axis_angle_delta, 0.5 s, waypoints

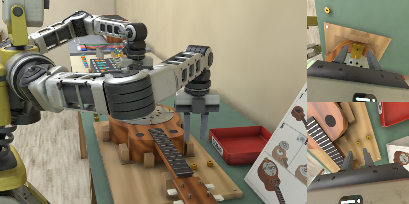R 396 -368 98, 0 0 -100, 89 -47 0, 30. L 425 25 115, -1 0 -100, 96 -27 -1, 56. Base. Camera -146 -1092 485, 47 82 -31, 87 -50 0

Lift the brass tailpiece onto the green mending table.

right position: 0.0 0.0 0.0; rotation: 0.63 -0.73 -0.26 0.1
left position: 0.2 0.0 -2.6; rotation: -0.13 -0.36 0.92 0.2
base: 0.0 0.0 0.0
